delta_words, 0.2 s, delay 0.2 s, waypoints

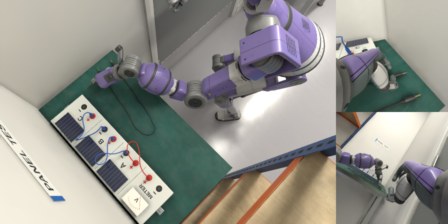R 6 1031 778, -56 57 -60, -39 -82 -42, 11, tips 18 29 106, 18 66 108, 6 44 74, -10 40 66. L -296 1098 502, -29 86 42, 83 0 56, 11, tips 18 -29 106, 18 -65 108, 7 -44 74, -10 -40 66. Base. Camera 1123, -1 96 29, 100 1 0

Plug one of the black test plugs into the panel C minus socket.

R right 0 open 1t501500501i500501500m500500499r500500500 L left 12 down 28 away 16 tipaway 0 close 1t500500500i500500500m500500500r500500500 B500500500
